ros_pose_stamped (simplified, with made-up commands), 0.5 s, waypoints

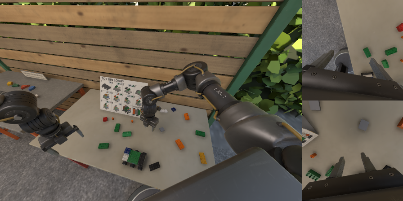R 481 -140 92, 0 0 -100, -79 -61 0, 50. L 473 295 190, 0 0 -100, 52 -85 0, 110. Base. Camera 128 -27 711, 68 -24 -70, -33 -94 0
right_pose: {position: {x: 0.4810, y: -0.1396, z: 0.0923}, orientation: {x: -0.898, y: 0.439, z: 0.002, w: 0.001}}
right_gripper: {position: 0.0495}
left_pose: {position: {x: 0.4727, y: 0.2953, z: 0.1903}, orientation: {x: -0.962, y: -0.273, z: 0.000, w: 0.001}}
left_gripper: {position: 0.1100}
base: {forward: 0.0000, left: 0.0000, turn_left: 0.000}

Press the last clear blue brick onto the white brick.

right_pose: {position: {x: 0.5755, y: -0.3168, z: 0.0757}, orientation: {x: -0.822, y: 0.569, z: -0.001, w: 0.001}}
right_gripper: {position: 0.0535}
left_pose: {position: {x: 0.4728, y: 0.2953, z: 0.1902}, orientation: {x: -0.962, y: -0.273, z: 0.000, w: 0.002}}
base: {forward: 0.0002, left: 0.0000, turn_left: 0.000}
